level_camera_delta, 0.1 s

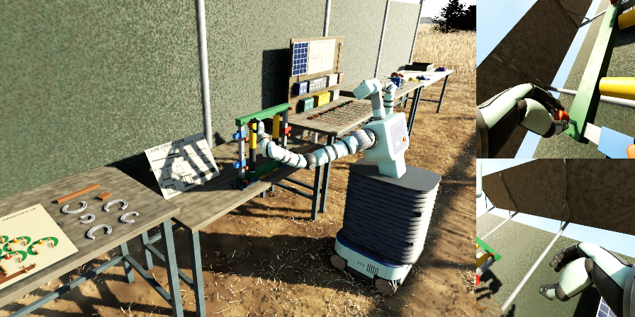R 883 416 2108, -88 47 -10, -47 -88 8, 33, tips 13 16 104, 20 62 105, 5 62 105. L 60 487 1531, -72 0 70, -35 87 -36, 13, tips 13 -26 104, 21 -51 105, 5 -51 105. Base. Camera 883, -1 41 91, 100 2 0

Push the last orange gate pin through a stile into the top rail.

R500500500500500500501t500500500i500500500m500500500 L491500509500500500487t501490497i499505498m500504498 B500500500
